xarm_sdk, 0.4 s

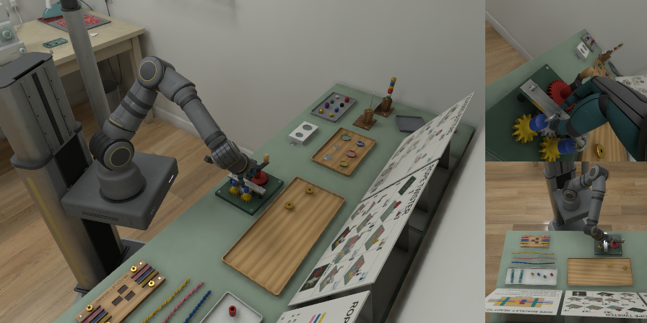R 459 77 52, 1 2 -100, 43 90 2, 12, tips 13 20 105, 13 52 106, 6 37 53. Base. Camera 629 -724 826, -17 74 -65, 97 23 0
arm.set_servo_cartesian([459.4, 77.1, 52.0, 178.6, 0.0, 154.5])
arm.set_gripper_position(127)
arm.move_thumb(13.0, 20.1, 104.8)
arm.move_index(13.2, 52.3, 106.0)
arm.move_middle(5.7, 37.2, 52.9)
base.move(0.0, 0.0, 0.0)

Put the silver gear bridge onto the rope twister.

arm.set_servo_cartesian([459.5, 77.1, 51.4, 178.6, 0.0, 154.5])
arm.set_gripper_position(224)
arm.move_thumb(13.0, 14.4, 104.8)
arm.move_index(13.2, 60.6, 105.9)
arm.move_middle(5.7, 37.2, 55.9)
base.move(0.1, -0.1, 0.0)
